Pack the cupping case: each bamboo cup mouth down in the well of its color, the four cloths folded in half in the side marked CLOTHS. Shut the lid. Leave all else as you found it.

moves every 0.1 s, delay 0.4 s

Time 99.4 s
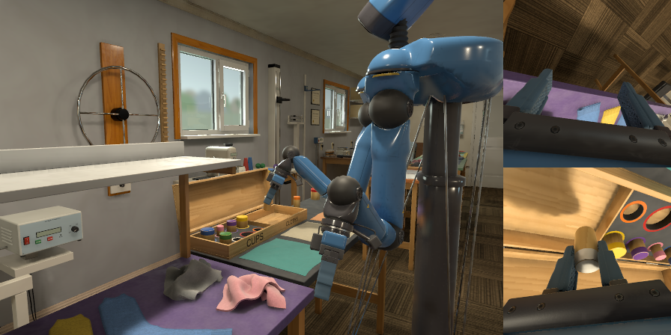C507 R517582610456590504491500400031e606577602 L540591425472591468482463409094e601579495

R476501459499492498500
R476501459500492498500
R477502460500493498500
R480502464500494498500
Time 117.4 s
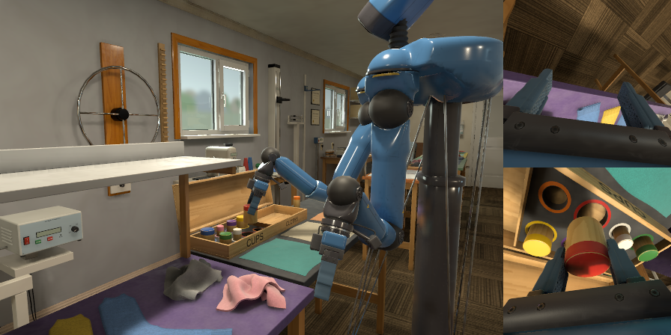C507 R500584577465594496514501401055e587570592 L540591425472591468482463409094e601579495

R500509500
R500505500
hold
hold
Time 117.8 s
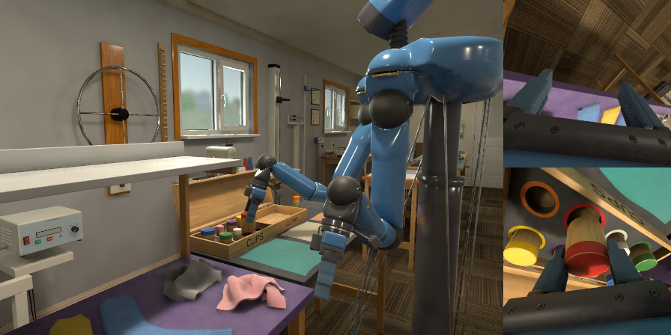C507 R498591574466594494516500401055e588571592 L540591425472591468482463409094e601579495

hold
R500501500
R500502500
R500503500
R500503500
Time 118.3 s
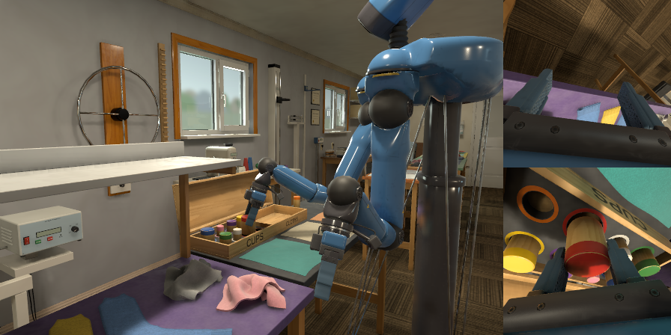C507 R498594574466594494516500401055e589571592 L540591425472591468482463409094e601579495

R501505500
R501506500
R500507500
R500507500
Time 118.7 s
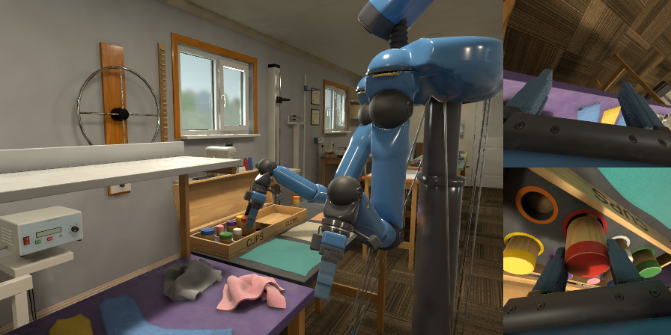C507 R498595574466594494516500401055e590571592 L540591425472591468482463409094e601579495

R500506500
R500506500
R500505500
R500503500
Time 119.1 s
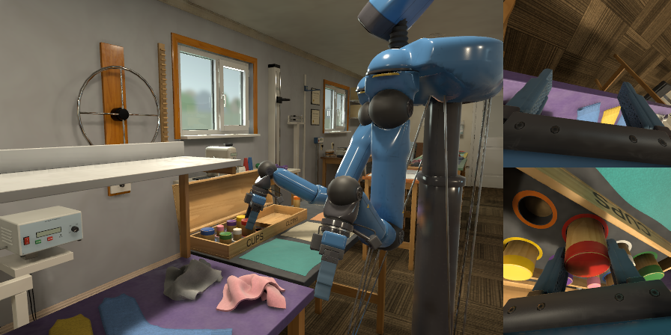C507 R498598574466594494516500401055e591572593 L540591425472591468482463409094e601579495

hold
hold
R500500500500500500510
R500500500500500500507
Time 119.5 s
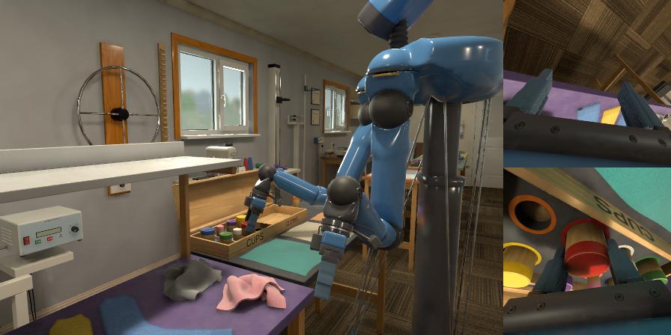C507 R498600574466594494516500401055e591572593 L540591425472591468482463409094e601579495

hold
hold
hold
hold
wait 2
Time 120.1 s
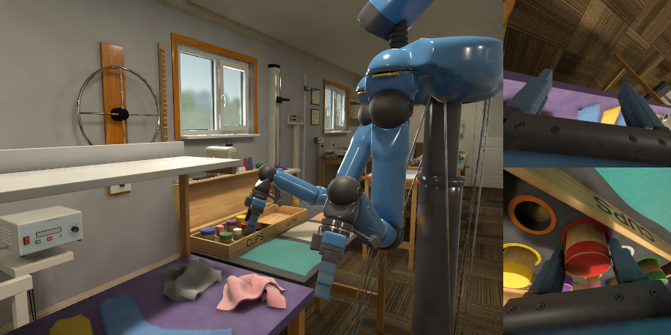C507 R498600574466594494516500401065e591572593 L540591425472591468482463409094e601579495

R501495500
R501490500
R501484500
R501480500500500501500
R502479502500500502500
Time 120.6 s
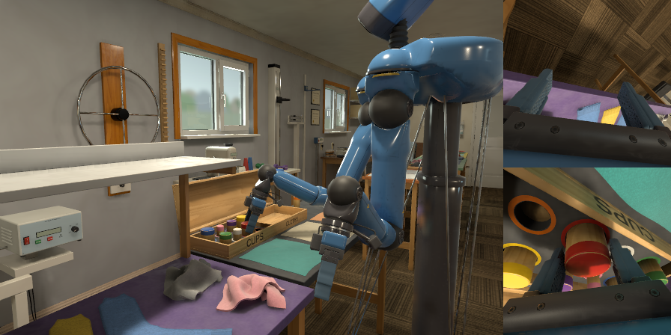C507 R498600574466594494516500401062e591572593 L540591425472591468482463409094e601579495

R504480506500501502500
R508483517500503502500
R513487529500505503500
R517492539500507503500
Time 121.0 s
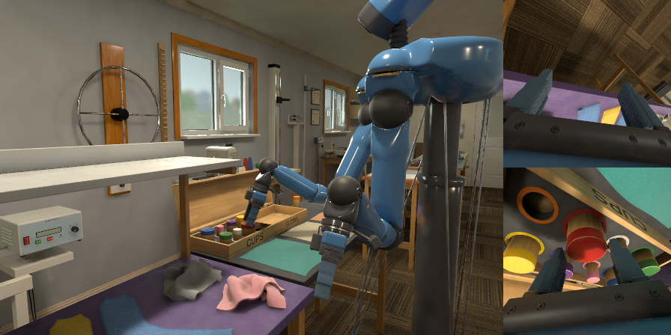C507 R499592574465593494516500401062e590572592 L540591425472591468482463409094e601579495

R518495544500509503500
R516497546500510502500
R515499547500510502500
R514500547500511501500
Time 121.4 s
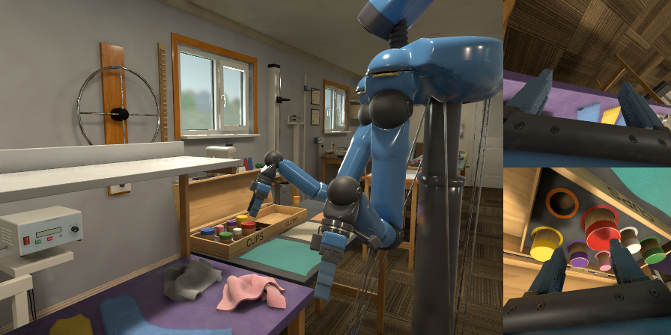C507 R503586583461592496511500401062e592573595 L540591425472591468482463409094e601579495

R514500547500511501500
R517500546501512501500
R521500545501512501500
R524499543501512501500
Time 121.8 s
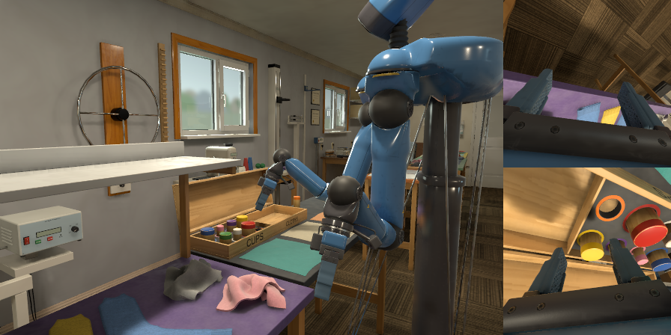C507 R510585604458591502496500400062e601576600 L540591425472591468482463409094e601579495

R527500542501512501500
R528500541501512500500
R529500540500512500500
R529500540500512500500
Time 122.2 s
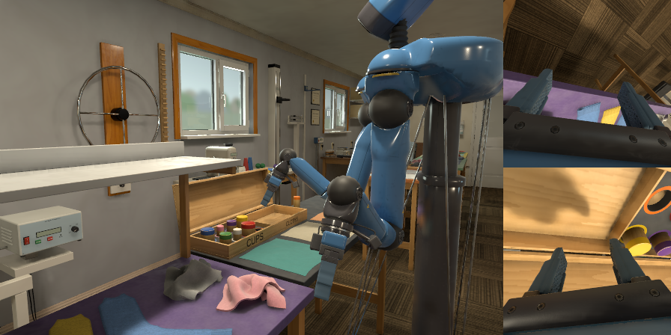C507 R519585626457590510476500403062e608578604 L540591425472591468482463409094e601579495

R529500541501512500500
R529500541501512500500
R528500541501512500500
R526500542501512500500
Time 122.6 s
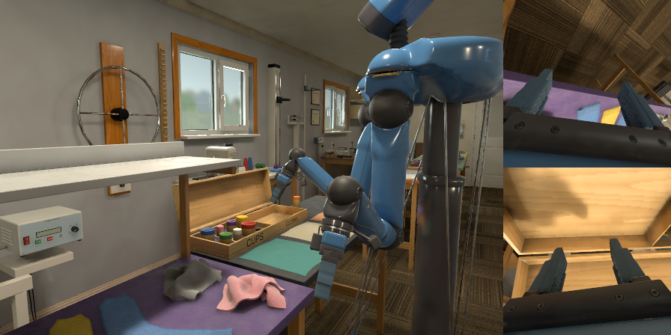C507 R530585642459589517461499408062e614578605 L540591425472591468482463409094e601579495

R525500543500512500500
R522500544500512499500
R520501546500511499500
R518501547500511499500
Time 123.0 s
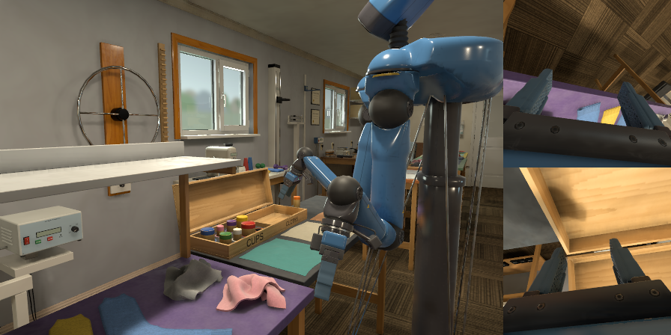C507 R544585662462589526443500418062e618579607 L540591425472591468482463409094e601579495

R517501547500511498500
R515502547499511498500
R514502547499511499500
R513503546499511499500
